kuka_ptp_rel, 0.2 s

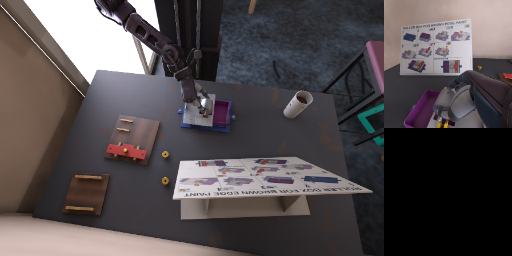R joints -20 20 -59 101 -51 -26 112, 192 98 88, 3 70 -71, 100 -4 0, 23, tips 14 18 104, 13 68 106, 6 38 53, -8 36 47, -18 35 43. Torso joints 902. Base. Camera 575 107 694, -41 -7 -91, -14 99 -1

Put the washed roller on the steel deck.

PTP_REL {A1 -0.51, A2 -0.10, A3 0.12, A4 0.12, A5 -0.53, A6 0.05, A7 0.07}
GRIP(7.3)
